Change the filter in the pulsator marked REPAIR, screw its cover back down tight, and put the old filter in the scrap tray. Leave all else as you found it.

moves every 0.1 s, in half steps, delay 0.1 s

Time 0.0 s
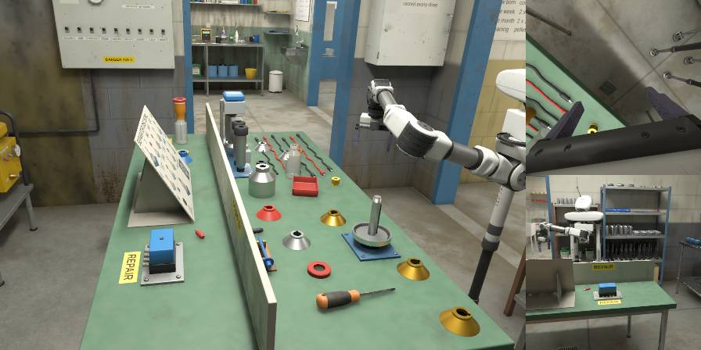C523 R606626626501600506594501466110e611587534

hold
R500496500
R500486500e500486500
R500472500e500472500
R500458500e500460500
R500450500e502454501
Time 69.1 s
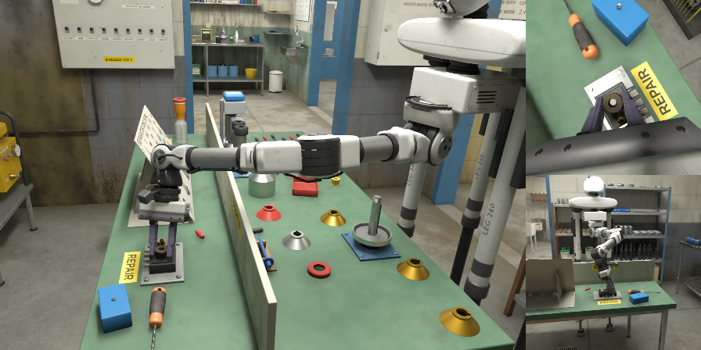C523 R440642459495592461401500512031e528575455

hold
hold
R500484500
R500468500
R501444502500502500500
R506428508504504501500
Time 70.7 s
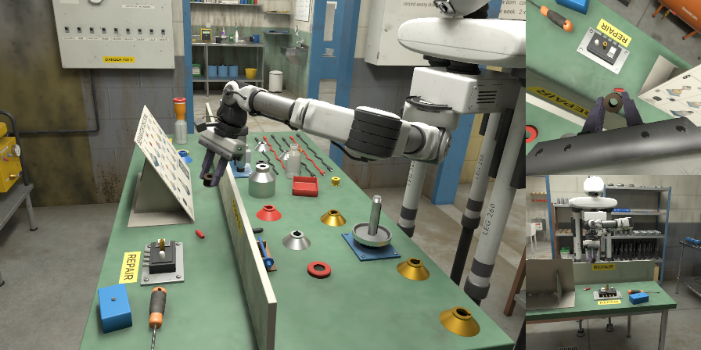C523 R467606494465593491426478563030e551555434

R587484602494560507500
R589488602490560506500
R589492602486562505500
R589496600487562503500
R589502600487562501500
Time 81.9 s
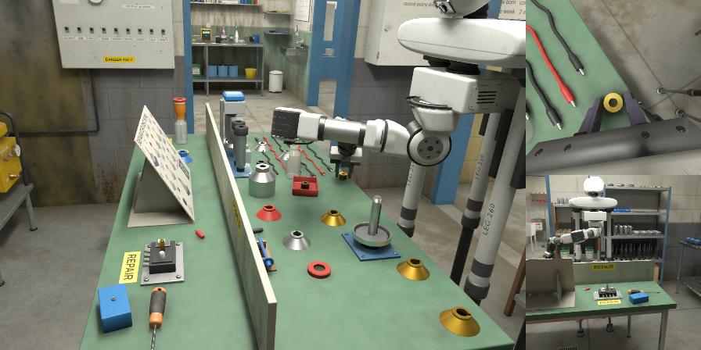C523 R579651615507592538598500483037e517577525

hold
R500500500500500500497
R500500500
R500500500500500500497
hold
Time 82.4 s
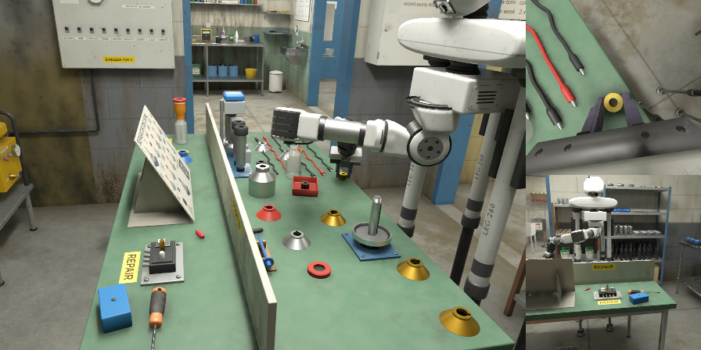C523 R579651615507592538598500483030e517577525

hold
hold
R500482500
R498460499e501470496
R492430492500494500500
R482406481498488499500
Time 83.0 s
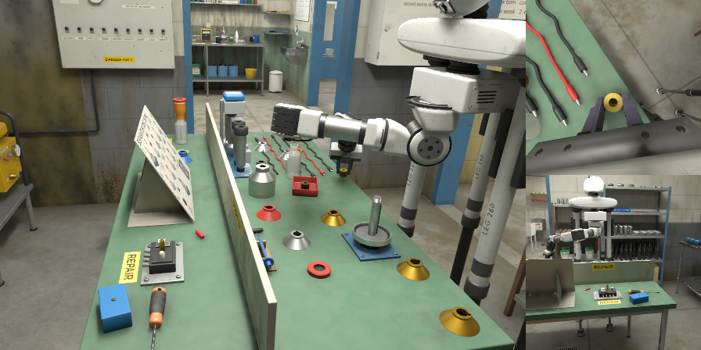C523 R579646615507592538599500483030e517574525

R462396463496478499500
R446400446494472498500
R433412433494466500500
R424422426494460500500
R417434422496454501500
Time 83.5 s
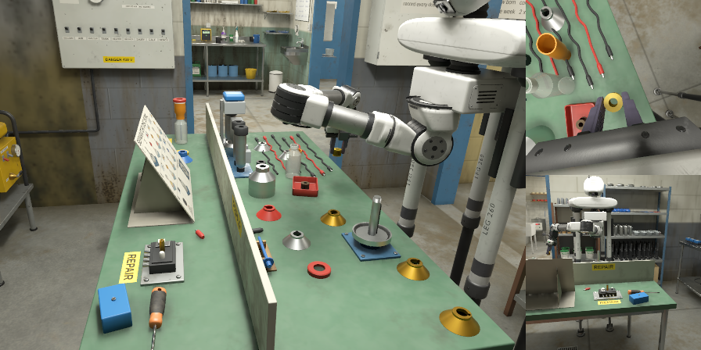C523 R567621602499593536600499506030e517559509

R414444417498452501500
R409454414499448502500
R408460411499444502500
R404468410501440502500
R404474408503438503500
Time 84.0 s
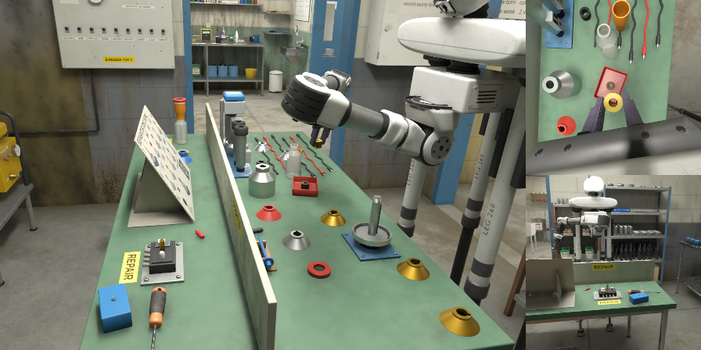C523 R544608580482594531587500550030e522550480

R404478408507438504500
R404482408508436502500e548502405
R403488406510434501500
R403490406510434501500
R405492405511434499500
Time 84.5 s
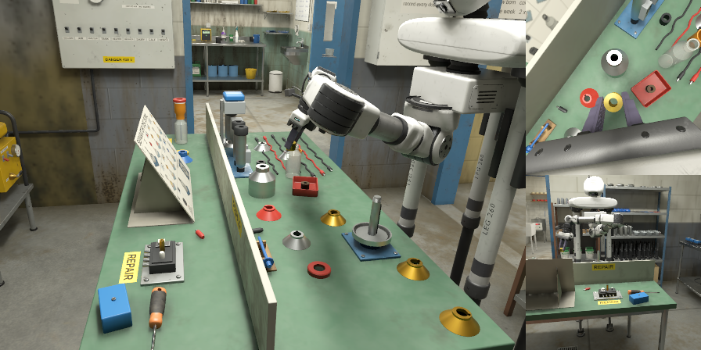C523 R521603559467591524551496586030e535549454

R407496405511434497500
R409500406512434495500
R409502406512434493500
R410504404513434491500
R412508404511436490500
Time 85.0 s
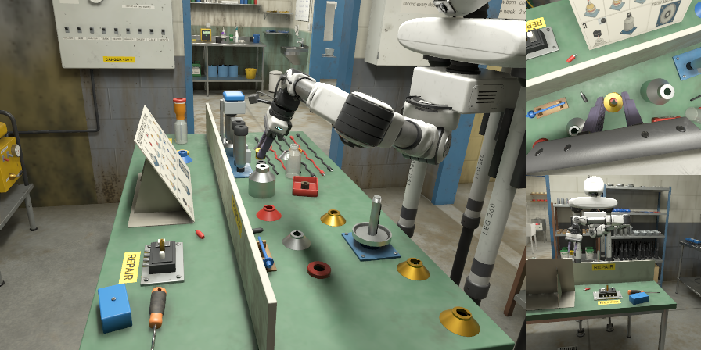C523 R495602531461591510488484598030e546551440

R412510402507436489500
R414514403505436489500e499510498
R416516401503438490500
R419520400499440489500
R419522400496442491500
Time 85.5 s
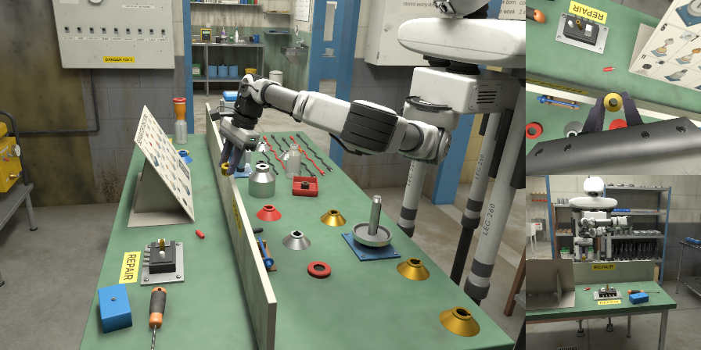C523 R472606506468595495435482574030e548553437

R421526400492446490500
R423532399490448491500
R425538400487452493500
R429544401485456494500
R433550402483460493500
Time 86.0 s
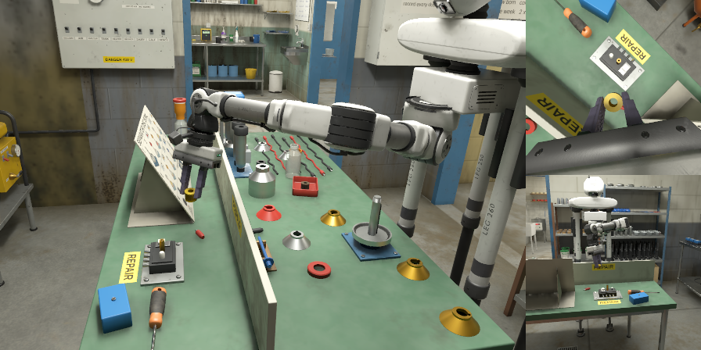C523 R453614479483596477407493537030e541555444

R439558409483466495500
R448564422483474495500
R466558448488484499500
R482544475492492500500
R494524492496496501500
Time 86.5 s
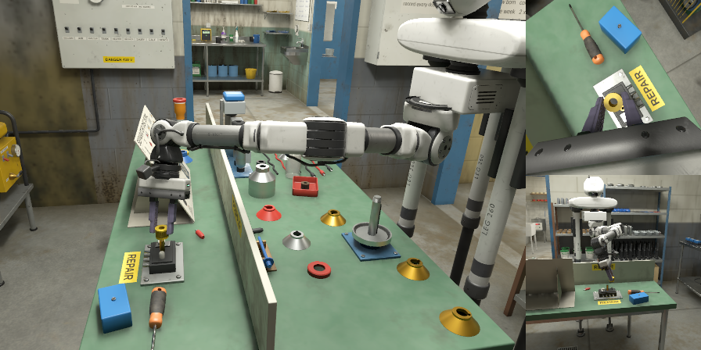C523 R440628459495593463401500513030e530565454

hold
hold
hold
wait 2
R499514502
R499526502
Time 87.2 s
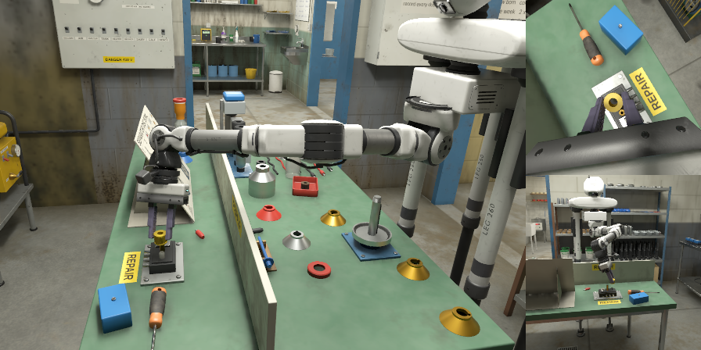C523 R440630459495592461401500511030e529567455

R499536502
R499536502
R502534501
R500530500
R500524500
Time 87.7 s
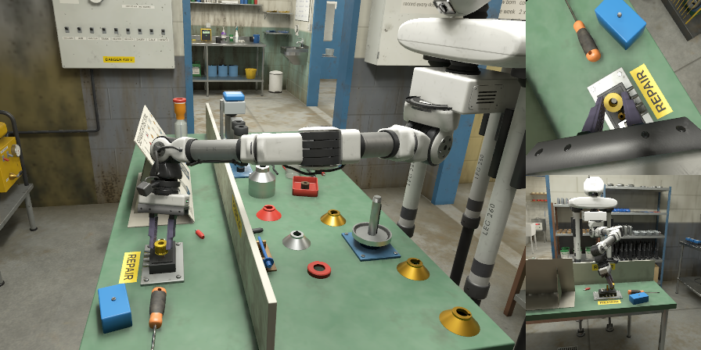C523 R440638459495592461401500512030e528571455

R500518500
hold
hold
R500506500500500500514
hold
hold
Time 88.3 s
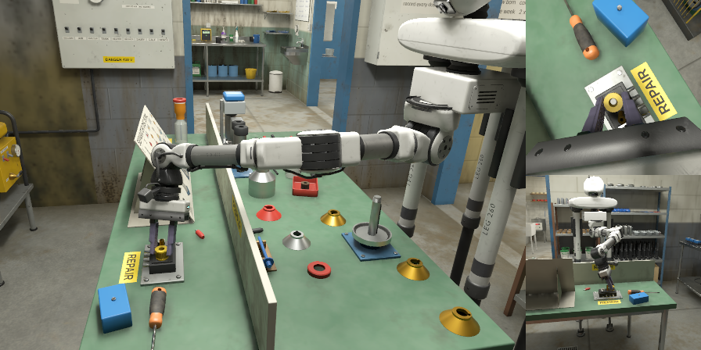C523 R440641459495592461401499512030e528572455

hold
hold
hold
R501490502
R502476509
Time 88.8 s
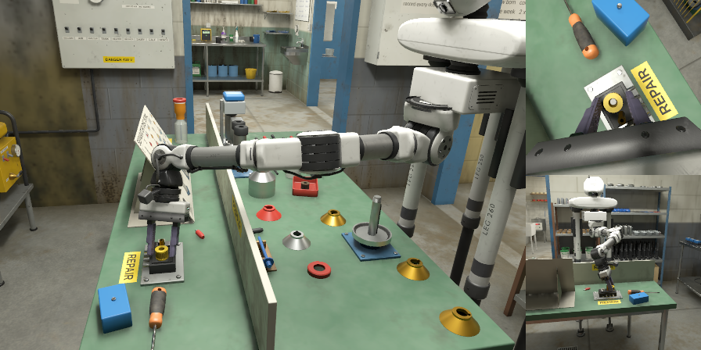C523 R440642459495592461401500512044e528573455

R501454519500502500500
R503430528501504498500
R500424516502514499510
R492432483505526497500
R482454442507544498540
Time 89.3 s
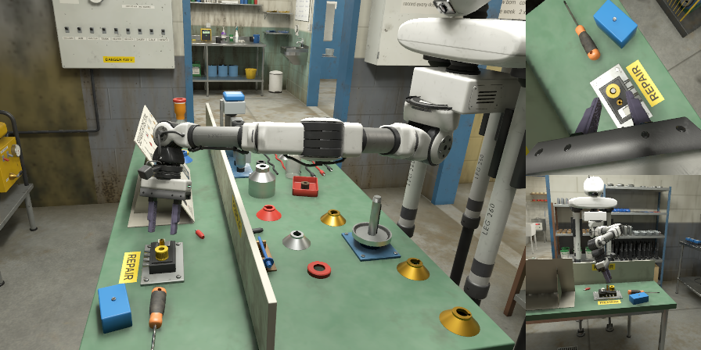C523 R440628463493592462402500518044e529566456

R475482407507564498540
R475500384504580499540
R479508376501588502540
R479516385498582506533
R476534394496570507500
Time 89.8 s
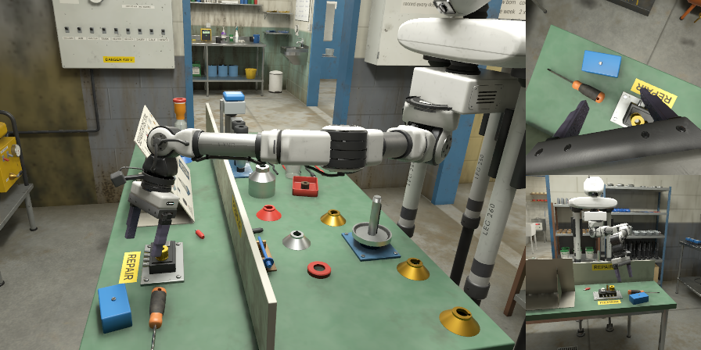C523 R434625437474594476431500573098e538566443

R475546423497552505500
R478546457497532505500
R485532486497516503500
hold
hold
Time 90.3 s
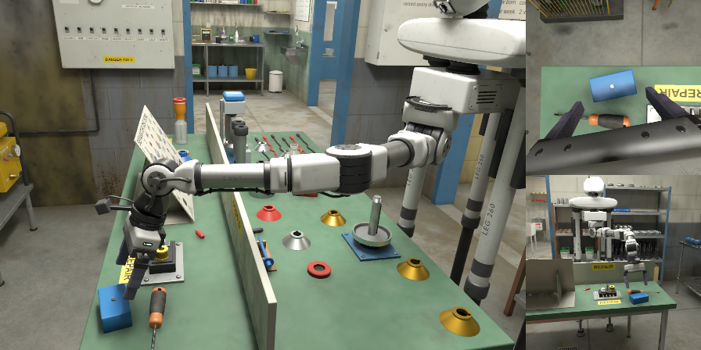C523 R430634423464592484459500591110e541575439

hold
hold
R494512498
R489526495
R483542493
R480550491
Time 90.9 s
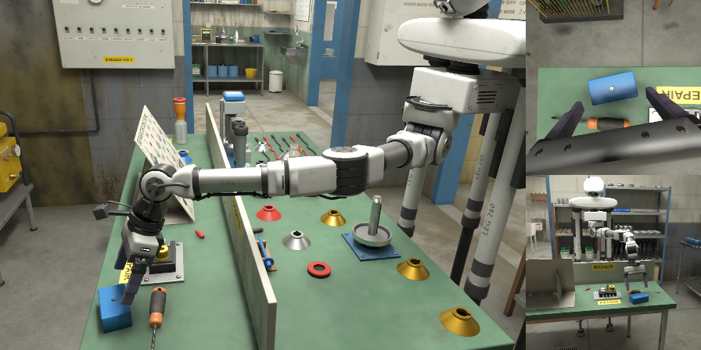C523 R428637423464592484459500591110e540577440

R480554491
R480550491
R483540493
R488528497
hold
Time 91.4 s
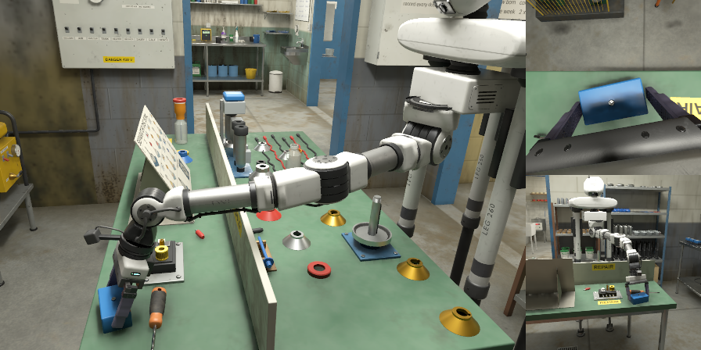C523 R423650421465592484459500591110e533585448

R499504498
R500500500
R500500500500500500497
R500500500
hold
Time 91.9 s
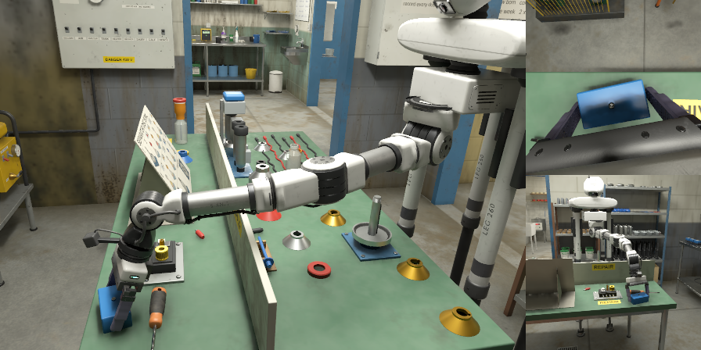C523 R423651420464592484459500591108e532586450

R499500502500500500497
hold
R500500500500500500497
hold
R500500500500500500497
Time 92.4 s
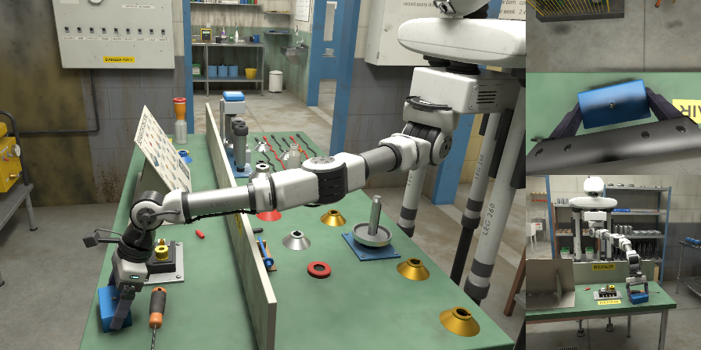C523 R423651420464592484459500591100e532586450

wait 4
R500482500
R502460501
R503428505499502502500
R507404512499504502500
R518388532499506502500
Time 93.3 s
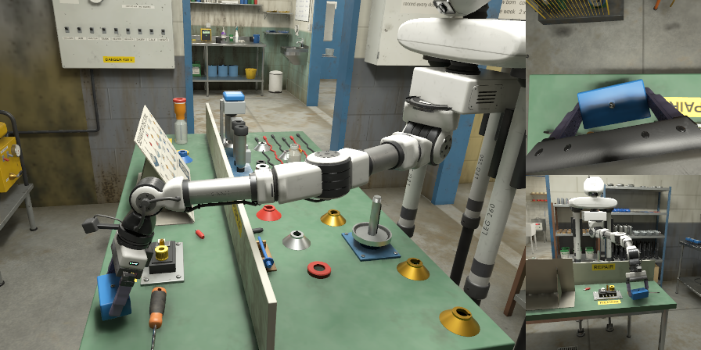C523 R423640421464592484460500592100e533582447

R529390555498510501500
R541410579498512501500
R551434598498514501500
R558462610500514500500
R560482617502514499500
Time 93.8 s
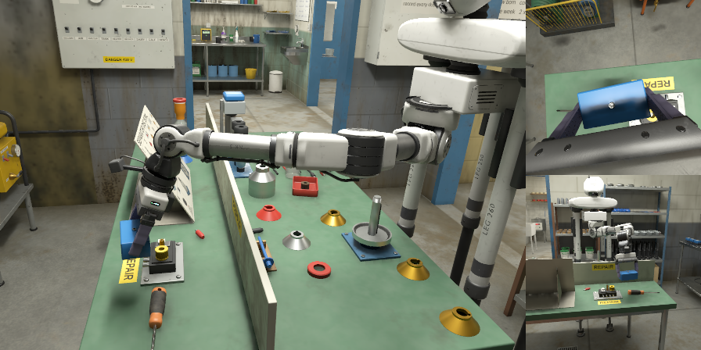C523 R433617440460591485469502595100e545566436

R561506620503514497500
R558526617503514495500
R548550593503510495500
R533566564505508497500
R516562533
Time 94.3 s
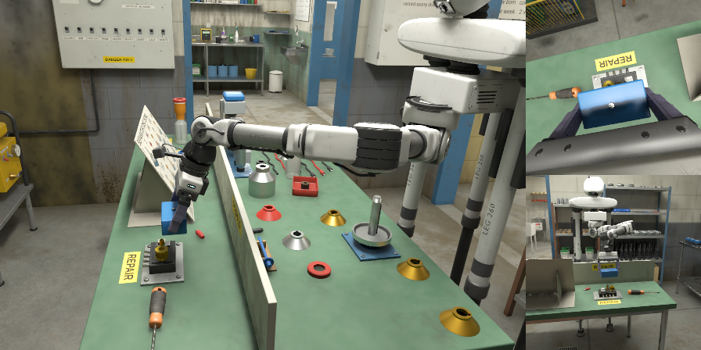C523 R447623466461592491479501598100e551561432

R506542510
R501520502501500498500
hold
hold
hold
